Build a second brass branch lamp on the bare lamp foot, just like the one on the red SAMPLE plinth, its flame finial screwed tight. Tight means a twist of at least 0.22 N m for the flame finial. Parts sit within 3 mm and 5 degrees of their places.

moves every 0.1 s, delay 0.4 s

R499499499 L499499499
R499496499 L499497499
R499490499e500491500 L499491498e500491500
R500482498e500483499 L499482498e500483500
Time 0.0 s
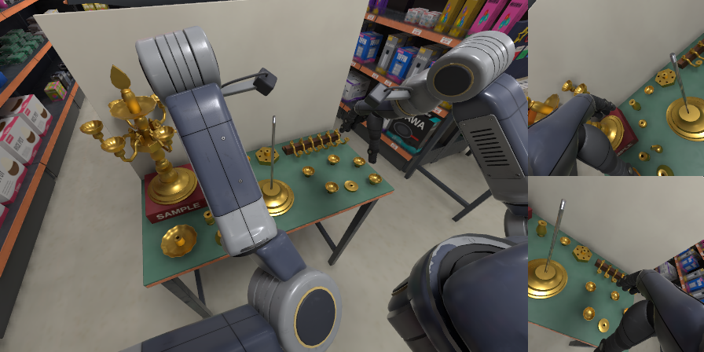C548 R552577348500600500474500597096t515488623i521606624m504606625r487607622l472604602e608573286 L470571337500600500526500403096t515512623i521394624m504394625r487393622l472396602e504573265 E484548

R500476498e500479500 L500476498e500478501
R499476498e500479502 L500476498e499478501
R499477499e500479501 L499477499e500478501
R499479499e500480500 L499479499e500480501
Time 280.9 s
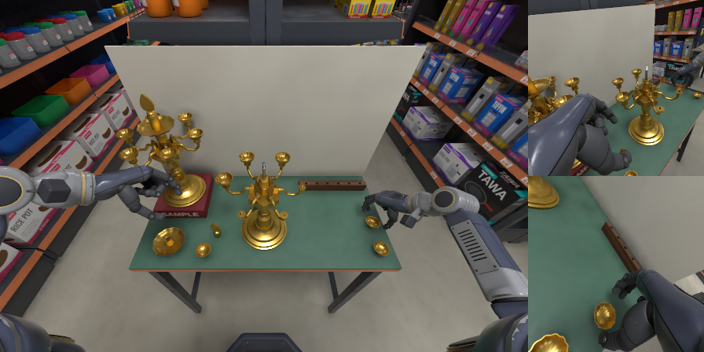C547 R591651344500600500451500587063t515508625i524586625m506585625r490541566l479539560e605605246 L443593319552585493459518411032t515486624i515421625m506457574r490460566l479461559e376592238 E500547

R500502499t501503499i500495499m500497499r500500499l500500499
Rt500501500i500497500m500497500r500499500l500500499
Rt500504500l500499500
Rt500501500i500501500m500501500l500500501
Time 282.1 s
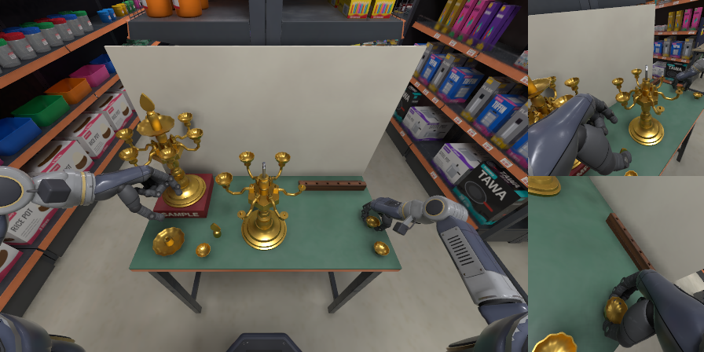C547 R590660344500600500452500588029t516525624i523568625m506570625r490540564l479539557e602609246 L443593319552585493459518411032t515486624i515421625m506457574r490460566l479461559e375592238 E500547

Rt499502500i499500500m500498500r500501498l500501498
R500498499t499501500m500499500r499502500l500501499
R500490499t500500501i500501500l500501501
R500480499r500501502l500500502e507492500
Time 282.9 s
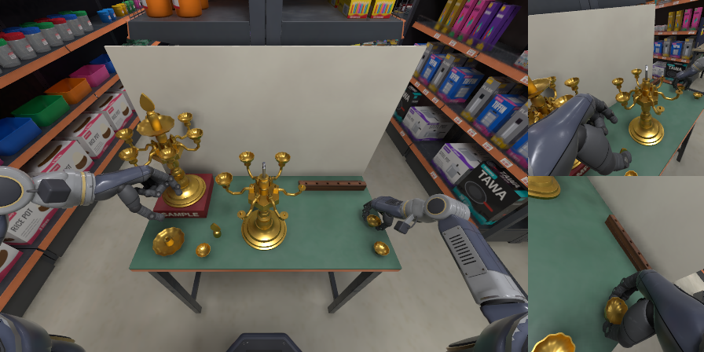C547 R590657344500600500452500588031t515523624i524568625m506569625r490541560l479541554e602608245 L443593319552585493459518411032t515486624i515421625m506457574r490460566l479461559e375592238 E500547

R461465498500500502500
R456462498t500503500i500499500m500499499
R454461498500500502500t500505500i500498500m500497500r500500498l500500499e505489520
R454461498t501507499i499497499m500497499r500500497l500500498e505486524
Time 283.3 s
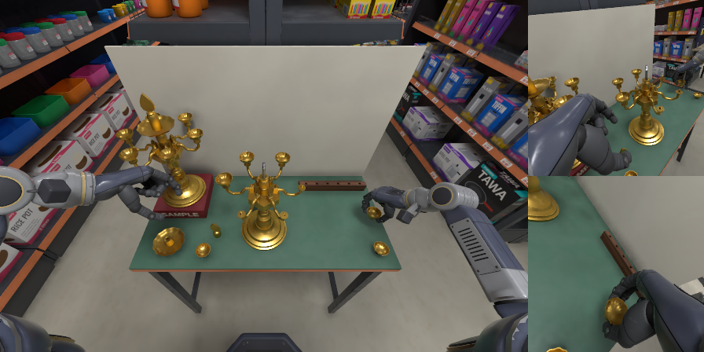C547 R584644344499600501452499588032t515522624i524568625m506569626r490541563l479539557e606604246 L443593319552585493459518411032t515486624i515421625m506457574r490460566l479461559e375592238 E500547

R454461499500500502500t500505499e503485529
R454461498500500503500m500497499r500500497l500500498e500484533
R454461498t500502500i500499500r500501498l500501498e498482537
R454462498501499502500r500501499l500501499e495479539
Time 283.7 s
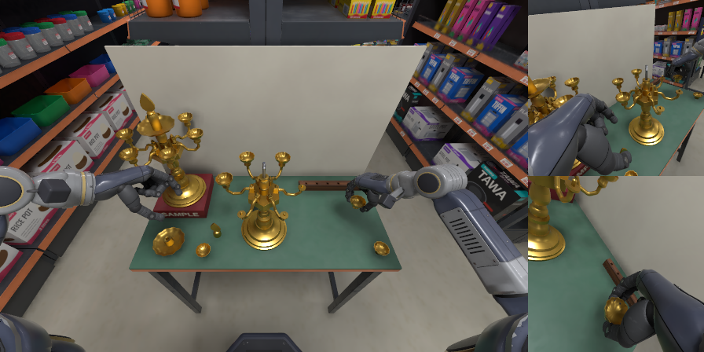C547 R565627344497600501452498588030t515523624i524567625m506569625r490541563l479539557e608601252 L443593319552585493459518411032t515486624i515421625m506457574r490460566l479461559e376592238 E500547

R456465498501499502500e492479538
R459469497500500502500m500498500r500500501e490480536
R467477497t500502500m500499500r500500502l501499501
R476485497500500501500r500499502l501499502
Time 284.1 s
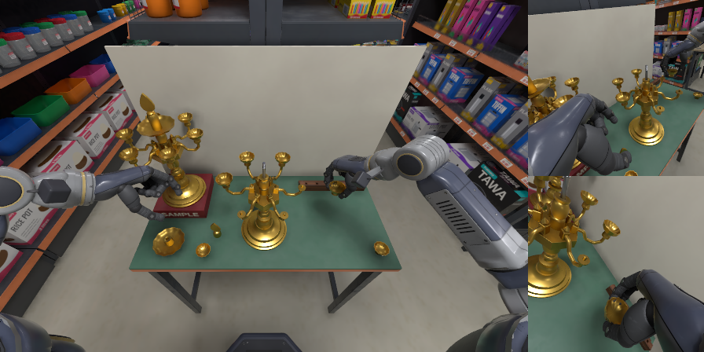C547 R544610344494600501452496588030t515523624i523567625m506569625r490541560l478540555e608593266 L443593319552585493459518411032t515486624i515421625m506457574r490460566l479461559e376592238 E500547

R487492498t500501500r500499502
R497497499501500501500i500500501l500500502
Rr500500502
hold
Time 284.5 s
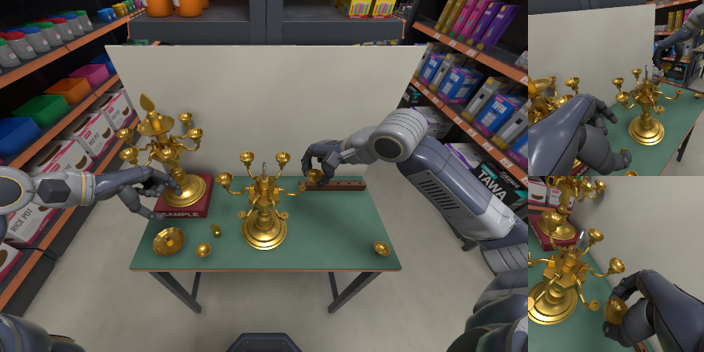C547 R528598343493600501452495587030t515523624i524567625m506569625r490541561l479540555e605584281 L443593319552585493459518411032t515486624i515421625m506457574r490460566l479461559e376592238 E500547

Rt500501500m500499500l500500501
Ri500499499
hold
Rr500500501
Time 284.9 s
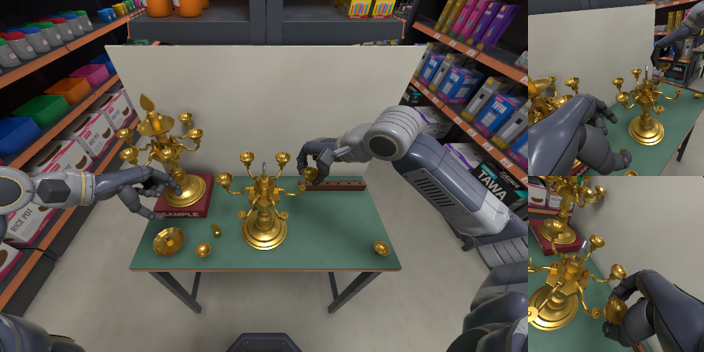C547 R526597343492600502452494588031t515523624i524568626m506569625r490540563l479540557e603584284 L443593319552585493459518411032t515486624i515421625m506457574r490460566l479461559e376592238 E500547

hold
hold
R496502497499500501500
R492504495499500502500
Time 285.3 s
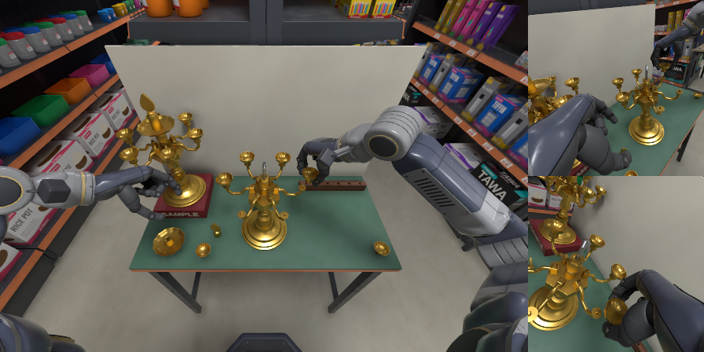C547 R526597343492600502452494587031t515522625i524567625m506569625r490541564l478539558e603584284 L443593319552585493459518411032t515486624i515421625m506457574r490460566l479461559e376592238 E500547

R492505496499500502500
R495505497
R498506498
R500506499
R500506499
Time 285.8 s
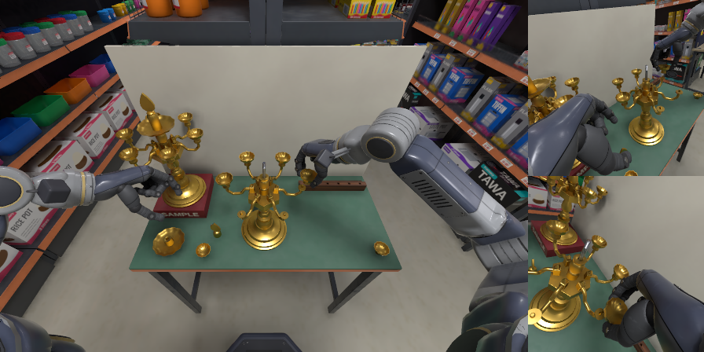C547 R524598342490599501452494588031t515522625i524567625m506569625r490541565l479539558e602585284 L443593319552585493459518411032t515486624i515421625m506457574r490460566l479461559e376592238 E500547

R500506499
hold
hold
hold
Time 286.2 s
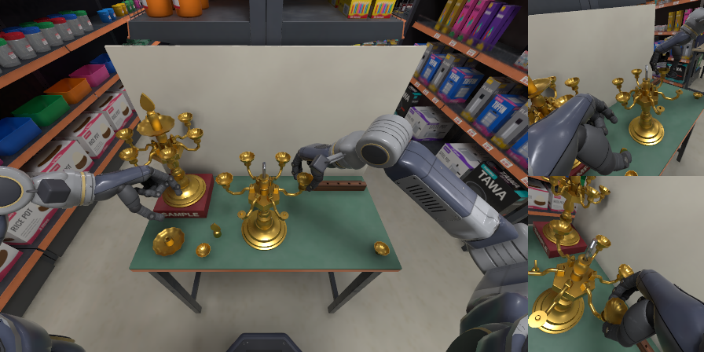C547 R522601342489599500452494588031t515522625i524567625m506569625r490541565l479539558e602587284 L443593319552585493459518411032t515486624i515421625m506457574r490460566l479461559e376592238 E500547

Rt500501500
Rt500499500m500499500
Rt500498500i500502500m500502500
Rt500497500i500503500m500503500
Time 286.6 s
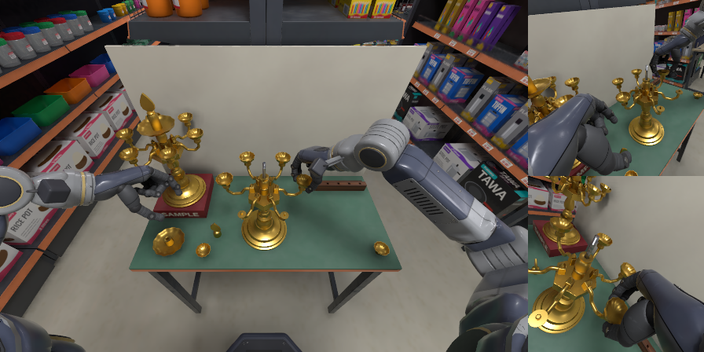C547 R522603342489599500452494588031t515522625i524567625m506569625r490541565l479539558e602588283 L443593319552585493459518411032t515486624i515421625m506457574r490460566l479461559e376592238 E500547

Rt500496500i500505500m500505500
Rt500493500i500509500m500508500
Rt500487500i500516500m500514500r500500501l500500501
Rt500490500
hold
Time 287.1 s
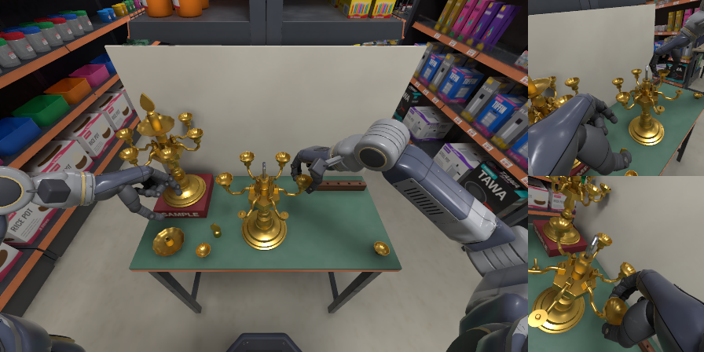C547 R522602342489599500452494588035t515520625i524569625m506571626r490541565l479539558e602588283 L443593319552585493459518411032t515486624i515421625m506457574r490460566l479461559e376592238 E500547

hold
hold
hold
hold
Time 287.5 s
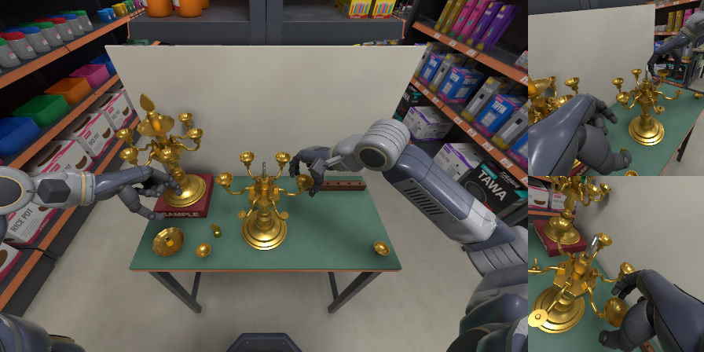C547 R522602342489599500452494588061t515509625i524585625m506585626r490541566l478539559e602588283 L443593319552585493459518411032t515486624i515421625m506457574r490460566l479461559e376592238 E500547

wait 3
R500495499
R500487499
R502480499e503486506
R503478498e503484506
R508481498
R515487497
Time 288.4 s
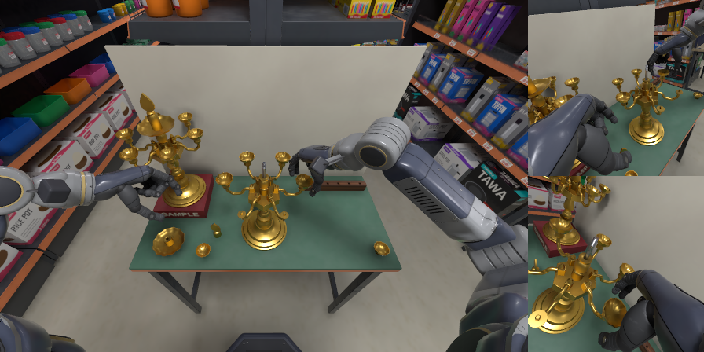C547 R522601342489599500452494588063t515508625i524586625m506586626r490541566l478539559e602587283 L443593319552585493459518411032t515486624i515421625m506457574r490460566l479461559e376592238 E500547

R525495497501501500500
R535505495
R543516491501501499500e516518462
R546527488500500498500e515523453
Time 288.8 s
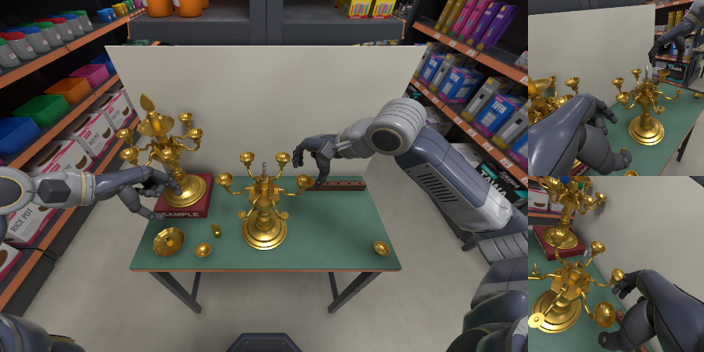C547 R525593342489599501452494588063t515508625i524586625m506586626r490541566l478539559e603582285 L443593319552585493459518411032t515486624i515421625m506457574r490460566l479461559e376592238 E500547

R546534485500500498500e508527449
R544537484500500498500e502528448
R543539484500499497500
R542540484499499497500
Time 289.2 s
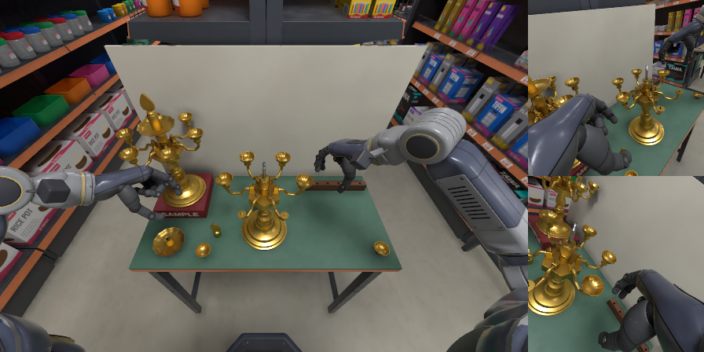C547 R541597339490600502453494588063t515508625i524586625m506586626r490541566l478539559e608586274 L443592319552585493459518411032t515486624i515421625m506457574r490460566l479461559e376592238 E500547

R542541484499500497500
R542541484499500497500e487517460
R541540483499499497500e488512464
R541539484500499497500e487510469
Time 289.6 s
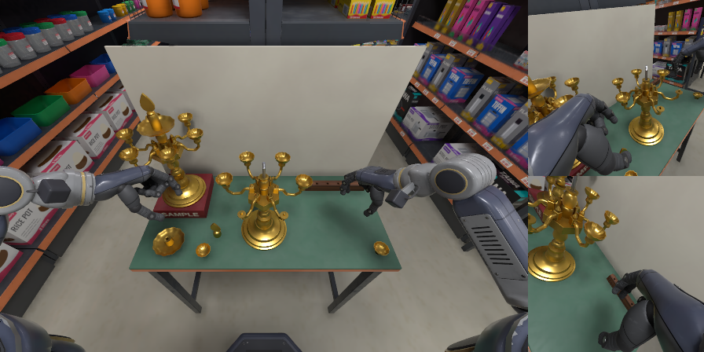C547 R560614332493600502452495588063t515508625i524586625m506586626r490541566l478539559e609599251 L443593319552585493459518411032t515486624i515421625m506457574r490460566l479461559e376592238 E500547

R536537486500500497500
R527535489
R516532493499500498500
R507529497
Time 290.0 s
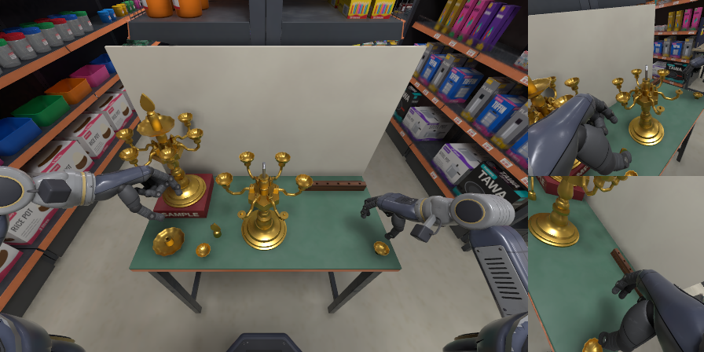C547 R578632325497600501452498587063t515508625i524586625m506586626r490541566l478539559e603607233 L443593319552585493459518411032t515486624i515421625m506457574r490460566l479461559e376592238 E500547

R502521498
R501509499
hold
hold
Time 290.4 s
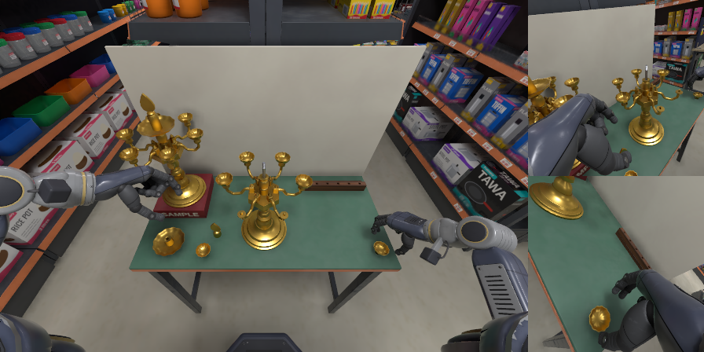C547 R589648321500600500452500588063t515508625i524586625m506586626r490541566l478539559e597611225 L443593319552585493459518411032t515486624i515421625m506457574r490460566l479461559e375592238 E500547

hold
hold
R499509498t500508500i500491500m500491500
R499518497501499500500t500511500i500487500m500488500
R499519498t500511500i500488500m500488500e494504497
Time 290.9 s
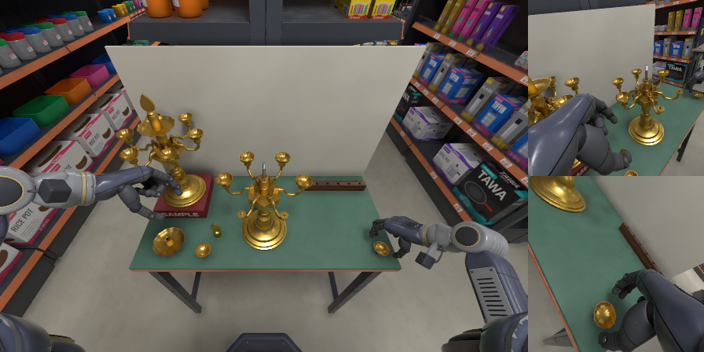C547 R589652321500600500452500588063t515508625i524586625m506586626r490541566l478539559e595613225 L443593319552585493459518411032t515486624i515421625m506457574r490460566l479461559e376592238 E500547

R500514499t500510500i500495500m500494500
R500508499t500503500i500496500m500495500
Rt500503500i500497500
Rt500502499i500499500m500498499
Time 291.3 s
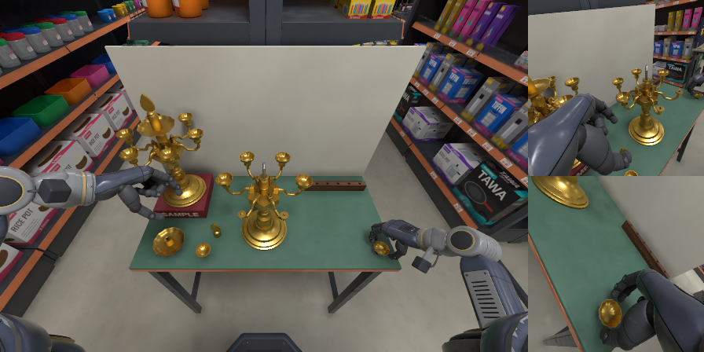C547 R589657321500600501451500587046t515515625i524576625m506576626r490541566l478539559e593615224 L443593319552585493459518411032t515486624i515421625m506457574r490460566l479461559e376592238 E500547

Rt501508499i500497500m500496499r500500499l501500499
Rt501509498i500497499m500495498r500500497l501500497
Ri500496499
Rt500505499m500496499r500500497
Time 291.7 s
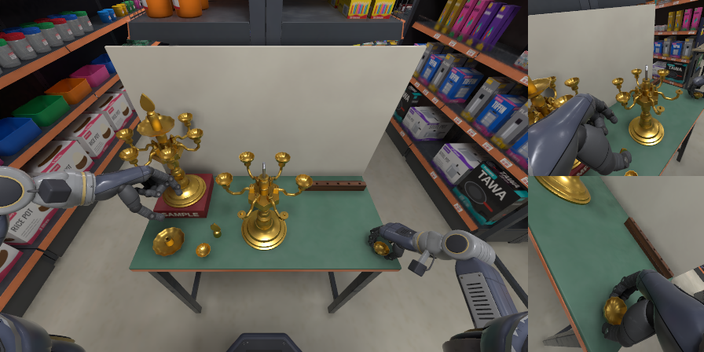C547 R589660320500600501451500587034t515521625i524571625m506571626r490541566l478539559e592615223 L443593319552585493459518411032t515486624i515421625m506457574r490460566l479461559e376592238 E500547

Rt499504499i500499500r499500497l500500498
Rt499503499l500500498
Rm500497499r500500497l500500498
Rt500502500r500501498l500501498
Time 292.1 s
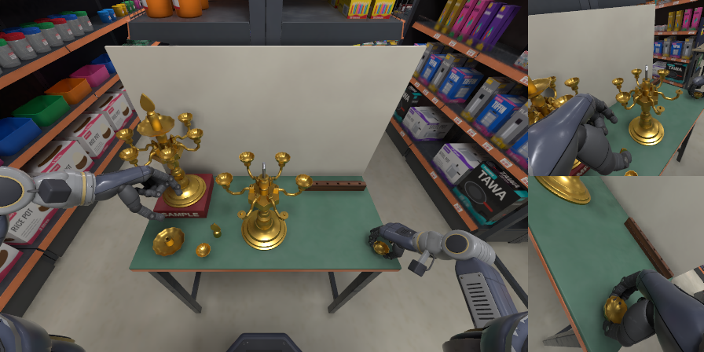C547 R589660320500600501451500587029t516525624i524569625m506570625r491540563l479540557e592615223 L443593319552585493459518411032t515486624i515421625m506457574r490460566l479461559e376592238 E500547

Rl500501499
R500498499t500504500
R500489499
R499479499
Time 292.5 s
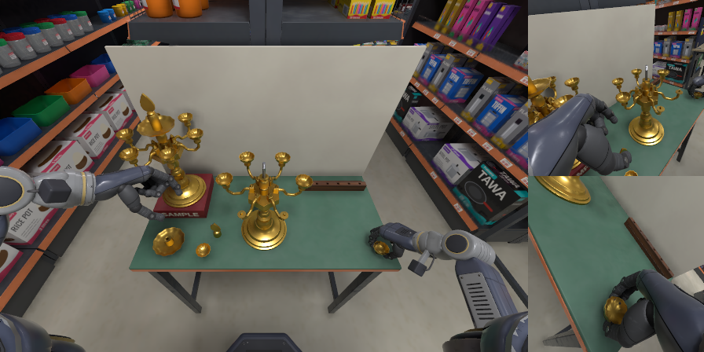C547 R589660320500600501451500587030t515524624i524569625m506570625r490540560l479540554e592615223 L443593319552585493459518411032t515486624i515421625m506457574r490460566l479461559e376592238 E500547

R494470500t500503499m500498500r500500501l501500501
R488464502500499500500t500502500
R477459504500497500500t500501500i499500500r500500502l501499502
R466456506501495499500r500500502l500499502e518488517
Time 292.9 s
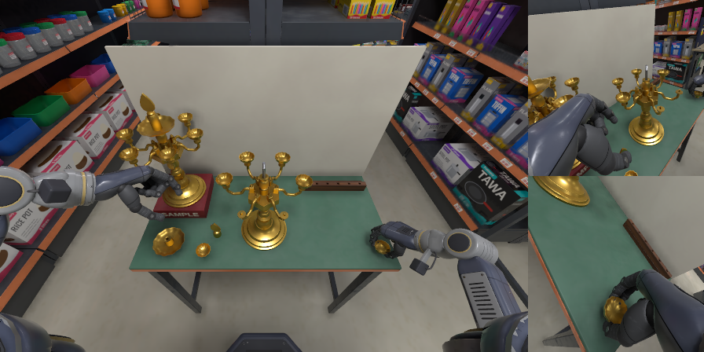C547 R589657320500600501451500587030t515524624i524569625m506570625r490541559l478541554e592615223 L443593319552585493459518411032t515486624i515421625m506457574r490460566l479461559e376592238 E500547

R460456508501495499500r500500502e520486524
R458456508501495500500t500501500i500501501m500499500r500500502l500500502e519485531
R458455508501495500500e518482538
R458455507501495500500r500500502e517479543
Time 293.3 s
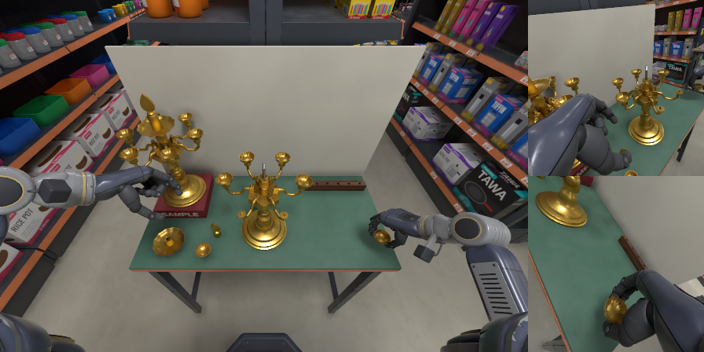C547 R581640322500600501448499586031t515523624i523569625m506570625r490541561l479540555e597612226 L443593319552585493459518411032t515486624i515421625m506457574r490460566l479461559e375592238 E500547

R458455507501495500500e514475548
R458455506501495500500i500500499l500500501e510471551
R457457505501496500500
R454460503501497500500
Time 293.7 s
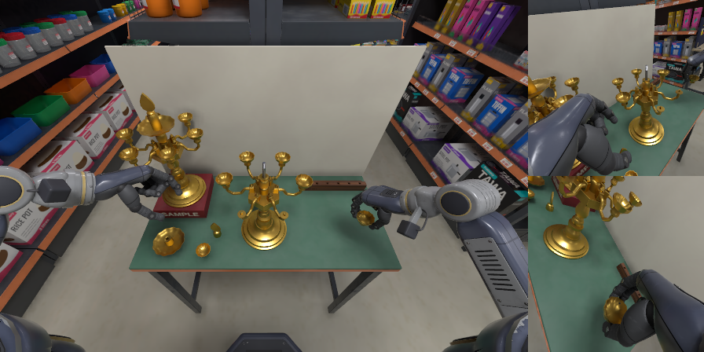C547 R563621326502600502442499581032t515523625i523570626m506570626r490541563l479540557e606604239 L443593319552585493459518411032t515486624i515421625m506457574r490460566l479461559e375592238 E500547

R450465501501498500500
R446471499t500500499r500499501e482465556
R443479497501502499500
R441487493502504500500t500501499
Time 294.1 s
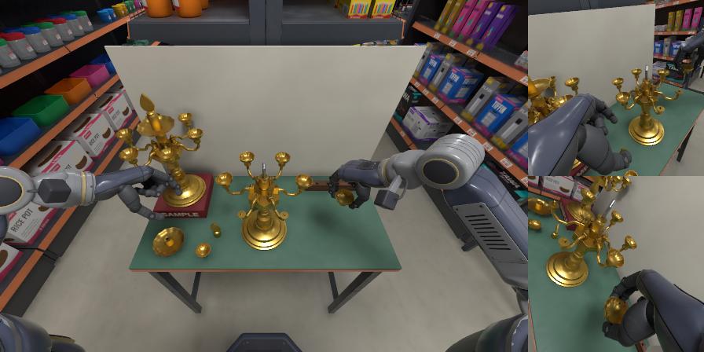C547 R544602329502600504436498577032t515523625i523570625m506570626r490541564l478540558e611592262 L443593319552585493459518411032t515486624i515421625m506457574r490460566l479461559e375592238 E500547

R440496488501505500500t500505500i500498500m500497499r500500499
R442504485501507500500t500509499i500496500m500495498r500500497l501500498
R446510484501509500500t500509499e451486536
R452514485501509501500t500507499r500500497l501500498e451490528
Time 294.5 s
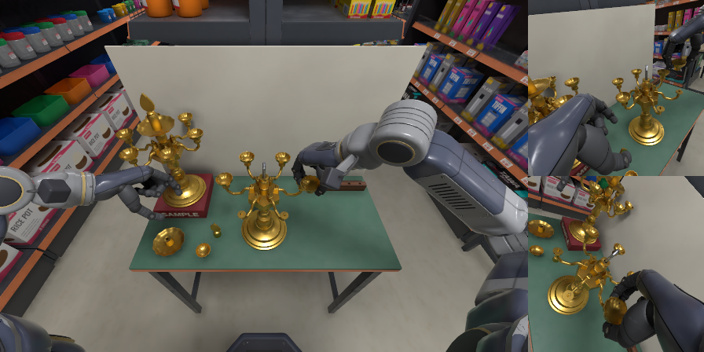C547 R519590329504600505437498578033t515522624i523570625m506570626r490540565l478540558e604577286 L443593319552585493459518411032t515486624i515421625m506457574r490460566l479461559e376592238 E500547

R462514489502507501500t500504499i500498499m500497499r500500497l500500498e459496519
R474512493501505500500t500503500i500499500l500500498
R488507496t500502500m500498500r500501499
Rt500502500i500501500
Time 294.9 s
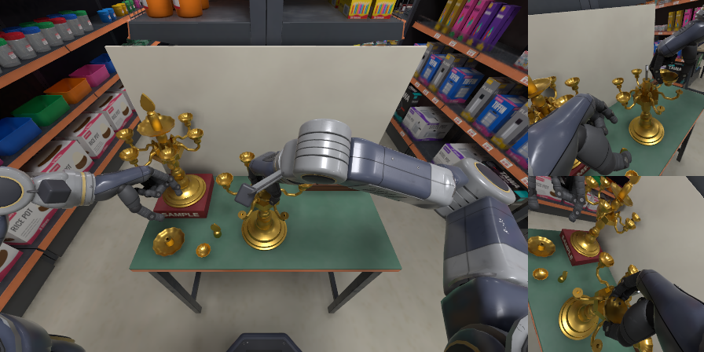C547 R495593324505600506446498584029t515525624i524569625m506569625r490540563l479540557e583569306 L443593319552585493459518411032t515486624i515421625m506457574r490460566l479461559e376592238 E500547

Rt500501500r500501502l500500501
Rl500500502
Rm500498499r500500503l500500503
Rm500499499
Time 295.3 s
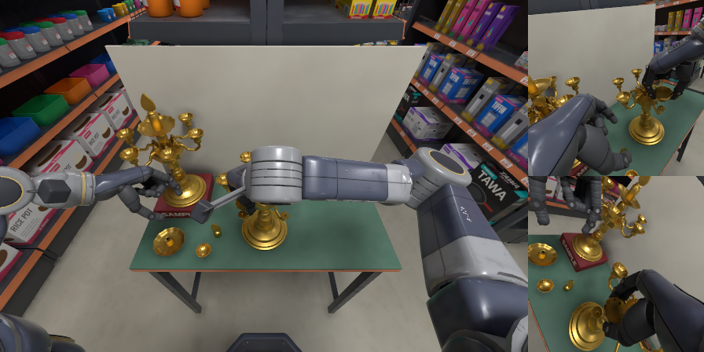C547 R485598322505600506451497587030t515524625i524569625m506569626r490540560l479540554e570568312 L443593319552585493459518411032t515486624i515421625m506457574r490460566l479461559e376592238 E500547

R499500498501500501500
R496501496502500503500r500500501
R496501496502500504500t500501500l500499501
R497501496
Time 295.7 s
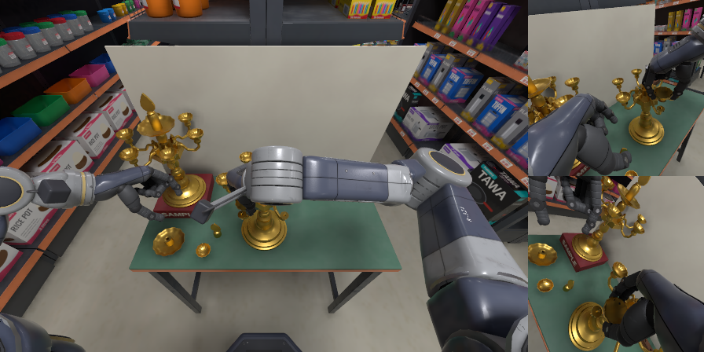C547 R485597322505600507451497587031t515523625i524570625m506569626r491541563l479540557e570568312 L443593319552585493459518411032t515486624i515421625m506457574r490460566l479461559e376592238 E500547

R498501497501500502500
R499502497m500499500r499500501
R500504498
R500506499
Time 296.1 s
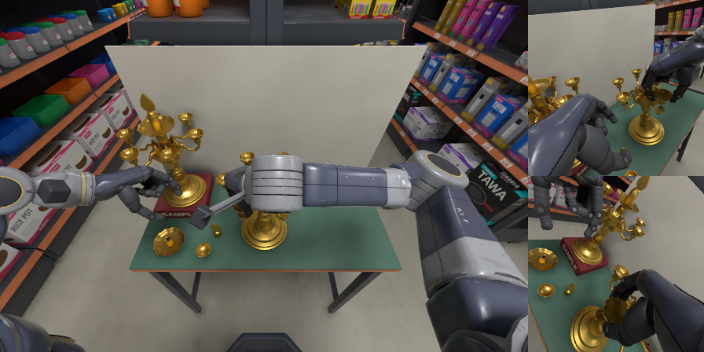C547 R483598321501600509452493587032t515523625i524570625m507569625r491541564l478539558e569570312 L443593319552585493459518411032t515486624i515421625m506457574r490460566l479461559e376592238 E500547

R501506500500499501500
R502506500
R502505499
hold
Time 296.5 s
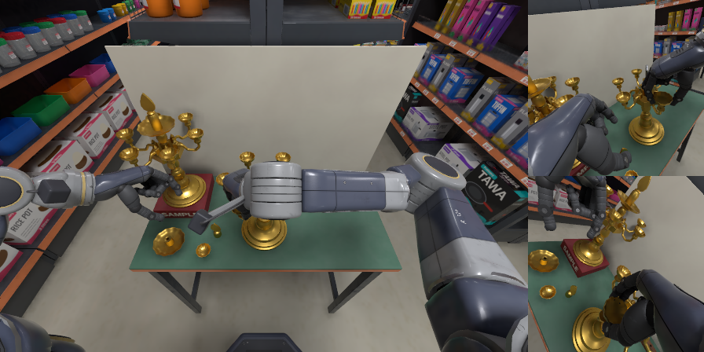C547 R482600320500600509452492587032t515523625i524570625m507570625r490541565l478539558e569571312 L443593319552585493459518411032t515486624i515421625m506457574r490460566l479461559e376592238 E500547

hold
hold
hold
hold
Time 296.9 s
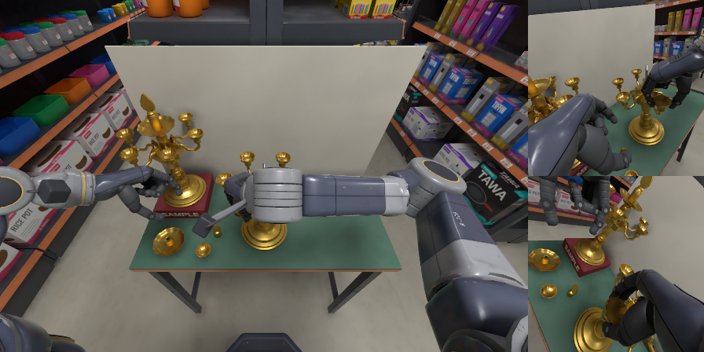C547 R482602321499600509451491587032t515523625i524569625m507569625r490541565l478539558e570573311 L443593319552585493459518411032t515486624i515421625m506457574r490460566l479461559e376592238 E500547

hold
hold
Lt500501500i500498500
Lt500506501i502492501m500499511
R502499499 Lt500516501i504484501m499490532
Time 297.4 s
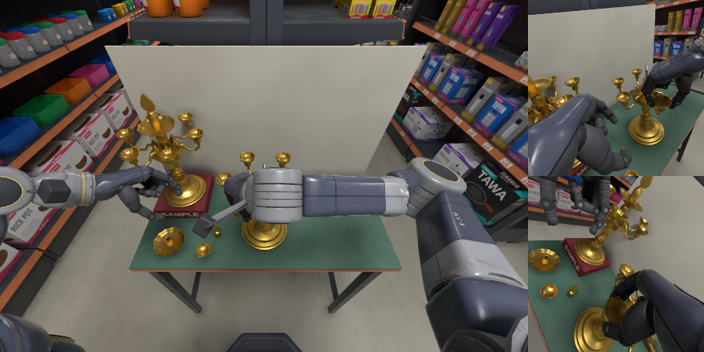C547 R482602321499600509451491587032t515523625i524569625m507569625r490541565l478539558e570573311 L443593319552585493459518411032t515486624i515421625m506457574r490460566l479461559e376592238 E500547

Lt500522499i507478499m499462547
R501499499 Lt501520498i506485499m500441538
Li505490498m501455519
Li502496499m501474502
Li501498499m501489499
hold
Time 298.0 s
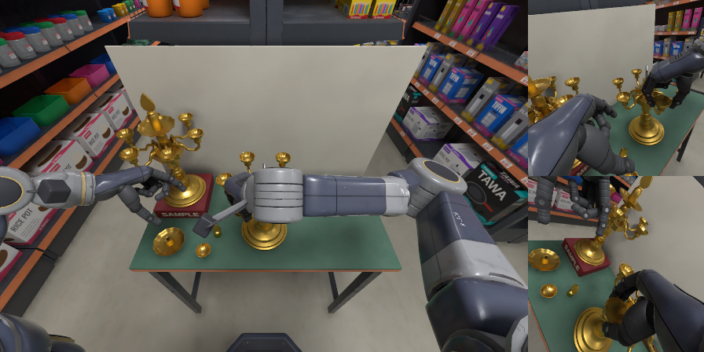C547 R482602321499600509451491587032t515523625i524569625m507569625r490541565l478539558e570573311 L443593319552585493459518411059t515500625i519405626m505447607r490460566l479461559e376592238 E500547

hold
hold
Lm500499500
hold
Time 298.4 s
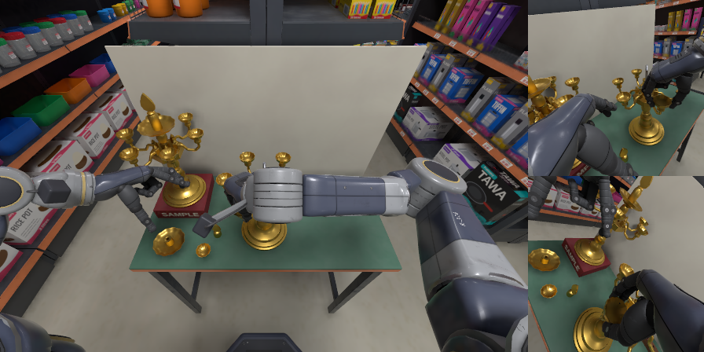C547 R482602321499600509451491587032t515523625i524569625m507569625r490541565l478539558e570573311 L443593319552585493459518411096t515512623i523396625m506398625r490460566l479461559e376592238 E500547

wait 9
L502512501500499504500t499491501i501501500m500504500
Rt500501500m500499500 L504526503499498508500t499484501i501509500m500512500
Rt500499500i500501500m500501500 L505540505499497511500t500485501m500512500e501502502
Rt500497500i500503500m500502500 L505550507499496515500t500488500m500512500
Rt500496500i500504500m500504500 L506556507498495517500t500494500i500507499m500511500
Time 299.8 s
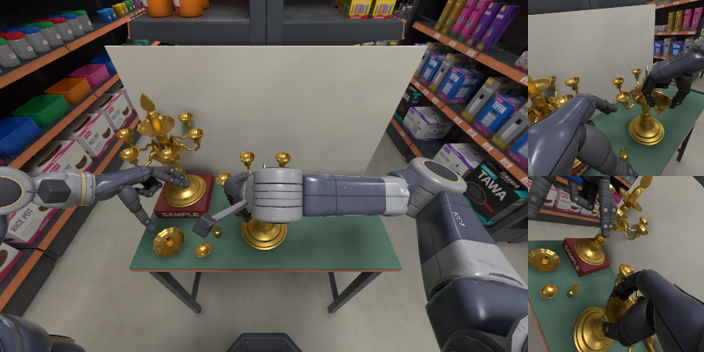C547 R482602321499600509451491587032t515523625i524569625m507569625r490541565l478539558e570573311 L443593319552585493459518411096t516512623i523399626m506394625r490460566l479461559e376592238 E500547

R501498499t500495500i500505500m500505500 L507557507498495517500t500493500i499500500m500503500
R501490499t500490500i500511500m500511500e500490502 L506552508499496515500t501486499i499505500m500505499r500500498l500500498
R502481499i500508500r500500501l500500501e499486503 L504544508499497513500t500499500i500499500m500501500r499500500l501500500
R504476499500500501500t500495499i500506500 L504532502500497511500t500496500i500504500m500505500r500500499l500500499
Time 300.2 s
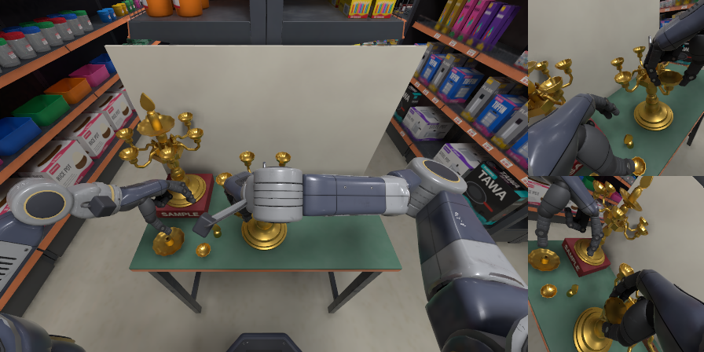C547 R482602321499600509451491587034t515522625i524571625m507571626r490541565l478539558e570573311 L444610321538592493460509409073t515496624i524408626m506406625r490460566l479461559e376593239 E500547

R506475500498500502500l501500501 L505523495502496510500t499508500m500501500r500500501l500500501
R515480502496500503500 L506520490505495510500
R526488504494499505500 L506521488506495509500m500499500
R541494506491498508500 L505524492504497507500t500502500e510512490
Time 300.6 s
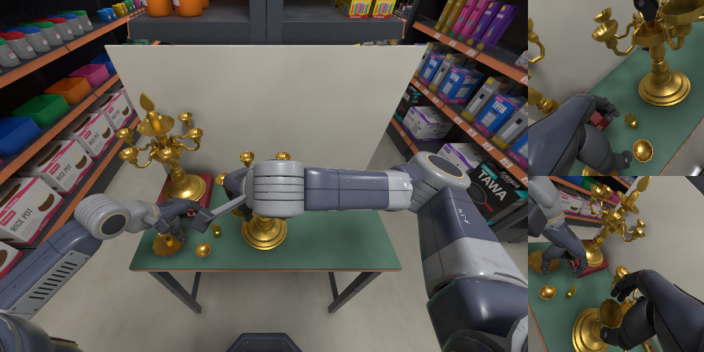C547 R483598321499600509451491587053t515513625i524581625m507581626r490541565l478539559e570569311 L445633325517598492465498406057t516484624i523412626m506413625r490460565l479461558e379597245 E500547

R554497509489497510500 L504525496502499504500e507507494
R562499508490498513500 L502516498
R566501504491499514500 L500505499
R567503498494501515500e535545430
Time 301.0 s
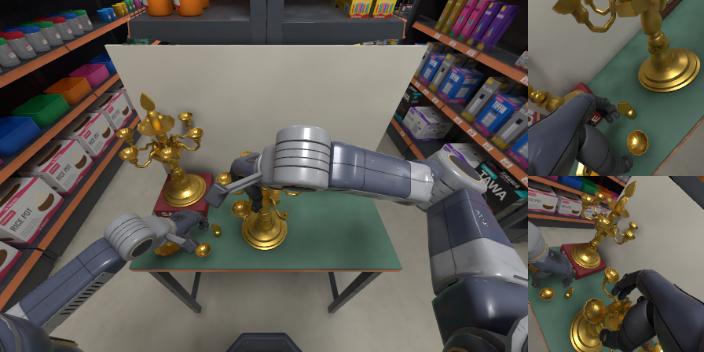C547 R489589322494600504451494587056t515512624i524582625m507582626r490541566l479539560e577570309 L447644322503600498471499404062t515492624i523414626m506415625r490460566l478461559e383603242 E500547

R566506494497502515500e521544427
R564507489500504514500e506543428
R559507485501506513500e493539435
R547506485502506510500e487530450
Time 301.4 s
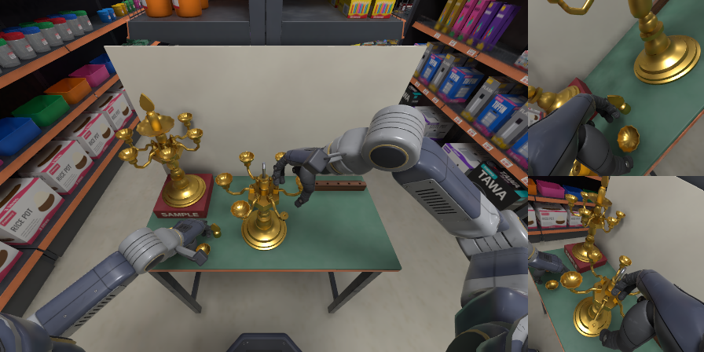C547 R513589324475596489449497586056t515512624i524582625m507583626r490541566l479539560e599587286 L447651321500600500472500404063t515492624i523414626m506414625r490460566l478461559e384605240 E500547

R533505488502505507500e487520466
R517503493501503503500e493510484
R505501497
hold
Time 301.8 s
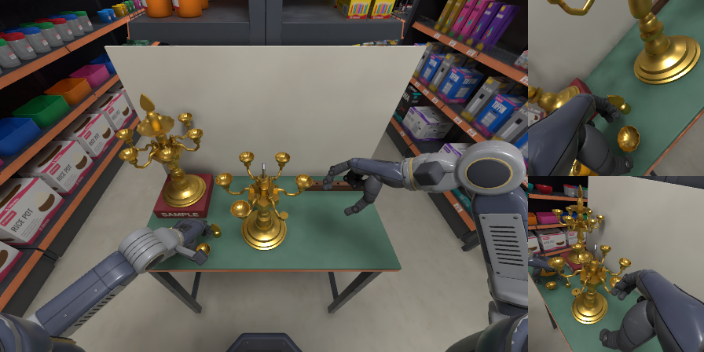C547 R540592320453588490456487589056t515512624i524582625m507583626r490541566l479539560e602606255 L447651322500600500472500404063t515492624i523414626m506414625r490460566l478461559e384605241 E500547

hold
hold
hold
L500500499
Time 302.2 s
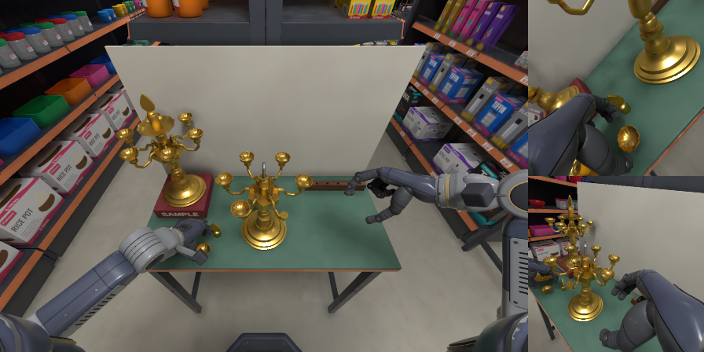C547 R549593317447585495462481591056t515512624i524582625m507583626r490541566l479539560e598612245 L447651322500600500472500404063t515492624i523414626m506414625r490460566l478461559e384605241 E500547

R499500499
hold
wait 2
L502504497t500491500i500506499m500508500
L504510496501499500500t500487500i500510499m500512500
